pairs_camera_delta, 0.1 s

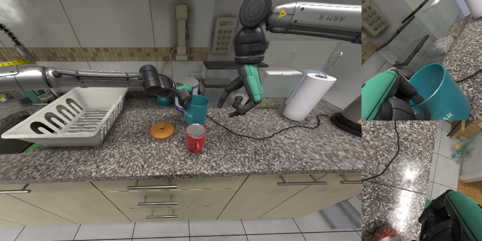R 142 -34 370, -47 60 65, 80 60 3, 18, tips 15 24 124, 15 70 125, 7 44 74, -10 40 66, -21 39 59. L 29 -61 517, 19 59 78, -61 69 -38, 0, tips 14 -39 123, 17 -51 125, 7 -45 63, -10 -41 56, -22 -41 51. Camera 1307, 0 -78 -63

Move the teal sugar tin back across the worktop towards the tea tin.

R: position x=+0 y=+0 z=+0 grip=+1 thumb thumb_x=+0 thumb_y=+0 thumb_z=+0 index index_x=+0 index_y=+0 index_z=+0 middle middle_x=+0 middle_y=-1 middle_z=-1 ring ring_x=+0 ring_y=+0 ring_z=+0 little little_x=+0 little_y=+0 little_z=+0 | L: position x=-44 y=-9 z=+6 rotation rx=+0.0 ry=-7.0 rz=-5.7 thumb thumb_x=+5 thumb_y=-22 thumb_z=-10 index index_x=+5 index_y=+23 index_z=-12 middle middle_x=+0 middle_y=+0 middle_z=+0 ring ring_x=+0 ring_y=-1 ring_z=-1 little little_x=+0 little_y=-1 little_z=-1
